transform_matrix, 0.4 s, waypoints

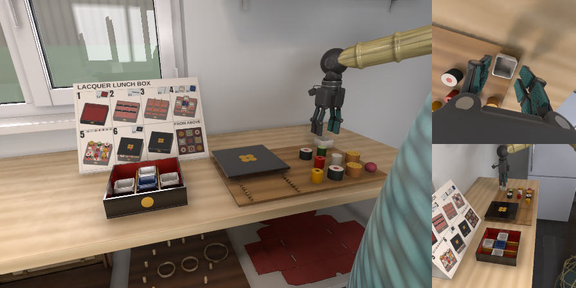R 818 -250 78, 0 0 -100, 14 -99 0, 58. Base. Camera 29 233 356, 93 -10 -36, -11 -99 -3
matrix: 0.990 0.141 -0.003 0.818 0.141 -0.990 -0.001 -0.250 -0.003 0.000 -1.000 0.078; gripper: 0.058
base: 0.000 0.000 0.000

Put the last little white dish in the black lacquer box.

matrix: 0.990 0.141 -0.004 0.819 0.141 -0.990 -0.001 -0.251 -0.004 0.000 -1.000 0.052
